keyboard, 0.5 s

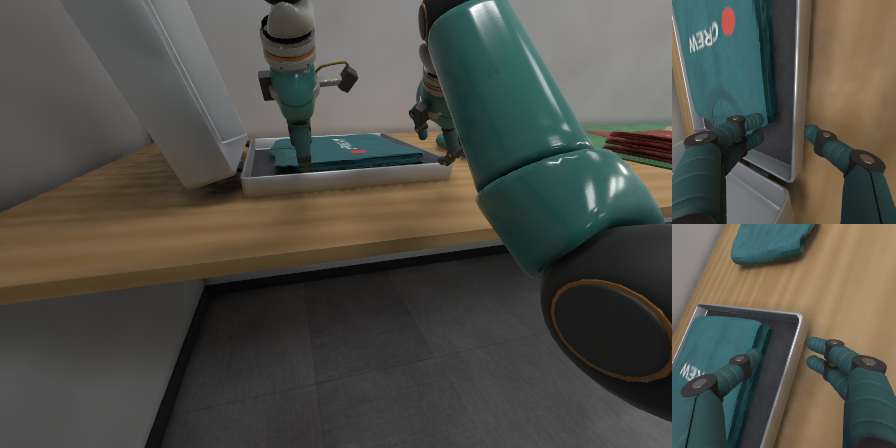R 192 96 477, 29 70 65, 54 44 -72, 50, tips 0 -34 146, 12 33 147, -12 33 146. L -57 95 419, -3 84 54, 17 54 -83, 44, tips 0 31 145, 12 -30 146, -12 -30 146. Base. Head 0 30. Camera 179, 0 50 87, 100 0 0

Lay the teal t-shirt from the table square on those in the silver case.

R> a5 r10 s13 k3 q12 l3 L> d7 r9 s5 k2 q1
